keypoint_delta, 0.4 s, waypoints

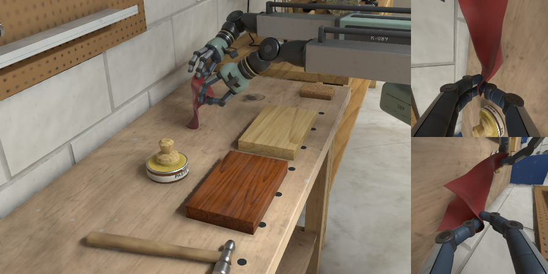R -50 485 1335, -58 53 -62, -26 -84 -48, 7, tips 0 -5 145, 12 7 147, -12 31 147. L -29 491 1156, -77 61 21, 59 80 -16, 0, tips 0 6 145, 12 -3 147, -12 -3 147. Camera 615, -2 47 88, 100 5 0

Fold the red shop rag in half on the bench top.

R527523518512498490516510496t500511494i500488495m500500500 L529518521512514488509516487t500489495i500509495m500510495
